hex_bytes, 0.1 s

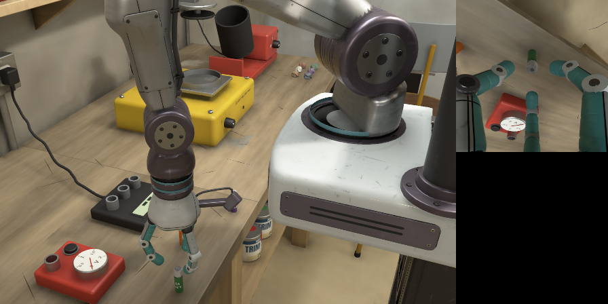R -78 492 537, 0 100 0, -38 0 -93, 42, tips 0 -28 123, 24 14 123, -24 14 123. Camera 566, 0 49 87, 100 0 0

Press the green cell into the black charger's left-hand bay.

800800800800800800A44800800800800800800800800800
